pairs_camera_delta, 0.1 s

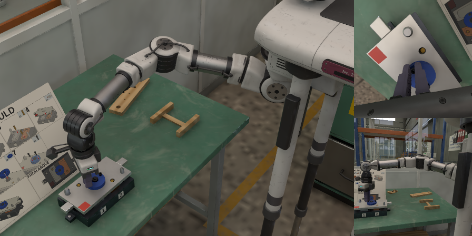R -263 186 1399, -2 77 64, -45 -58 68, 9. Base. Camera 1935, 0 -76 -64

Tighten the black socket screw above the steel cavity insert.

position x=-2 y=-2 z=+2 rotation rx=-0.5 ry=+17.2 rz=+14.1 grip=+10 | base forward=+0 left=+0 turn_left=+0.0
